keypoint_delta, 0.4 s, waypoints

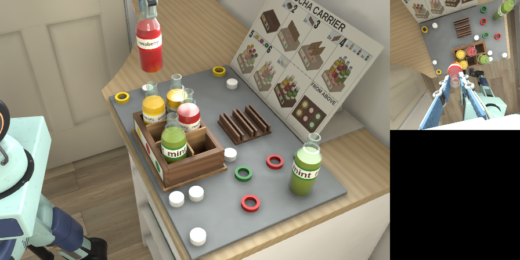R -101 379 801, 0 100 1, 43 1 -90, 25. Base. Camera 738, 0 68 73, 100 0 0

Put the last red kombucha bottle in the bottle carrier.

R526485413505500487493500511 B500500500
